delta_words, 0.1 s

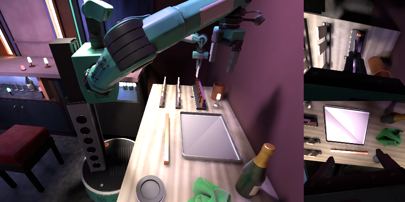R 253 185 552, 0 100 0, 17 0 -99, 110. L 361 415 1154, -1 100 0, 99 1 -14, 7. Base. Camera 614, -1 53 85, 100 1 0

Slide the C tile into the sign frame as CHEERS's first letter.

R right 0 tipaway 0 L right 11 down 8 away 6 tipaway 0 close 3 B500500500
